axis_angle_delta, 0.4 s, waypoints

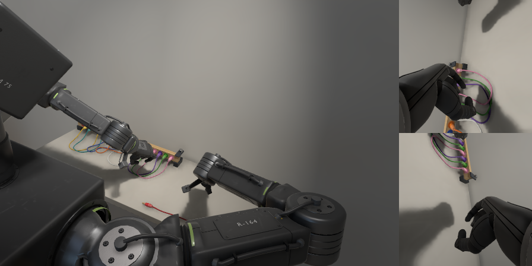R 527 -216 75, 26 -30 -92, 78 62 2, 10, tips 15 23 91, 14 56 92, 6 36 62, -8 34 55, -18 32 50. L 530 37 70, 27 29 -92, -75 66 -2, 11, tips 14 -23 91, 14 -56 92, 5 -37 62, -8 -34 55, -18 -33 50. Base. Camera -112 -333 647, 84 23 -50, 35 -92 16

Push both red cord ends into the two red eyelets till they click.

right position: -3.5 -6.8 -1.6; rotation: 0.09 0.09 -0.99 26.0; gripper: 1.0; thumb: 0.0 0.0 0.0; index: 0.0 0.0 0.0; middle: 0.0 0.0 0.0; ring: 0.0 -0.1 0.0; little: 0.0 0.0 0.0
left position: -4.9 -1.0 -1.2; rotation: -0.08 0.07 0.99 31.0; gripper: 1.1; thumb: 0.0 0.0 0.0; index: 0.0 0.0 0.0; middle: 0.0 0.0 -0.1; ring: 0.0 0.0 0.0; little: 0.0 0.0 0.0
base: 0.0 0.0 0.0
